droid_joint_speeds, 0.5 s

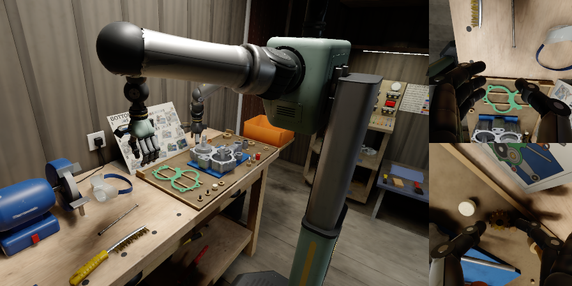R joints 87 5 -140 52 -46 26 -166, 651 -152 43, -1 -1 -100, 71 -71 0, 42, tips 0 -30 145, 23 103 129, 0 29 147, -23 103 129. L joints 113 66 -121 115 -78 5 -43, 451 371 232, -1 0 -100, 100 -1 -1, 42, tips 0 31 144, 23 -30 146, 0 -29 146, -23 -29 146. Torso joints 916. Base. Camera -198 833 632, 54 -74 -40, -80 -60 4

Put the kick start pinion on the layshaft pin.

[-0.05, -0.03, -0.02, -0.07, 0.02, 0.01, -0.01, 0.67, 0.000, 0.000, 0.000, 0.000, 0.000, 0.000, 0.000, 0.000, 0.000, 0.000, 0.000, 0.000, 0.00, 0.00, 0.00, 0.00, 0.00, 0.00, 0.00, 0.67, 0.000, 0.000, 0.000, 0.000, 0.000, 0.000, 0.000, 0.000, 0.000, 0.000, 0.000, 0.000, 0.000, 0.000, 0.000, 0.000]
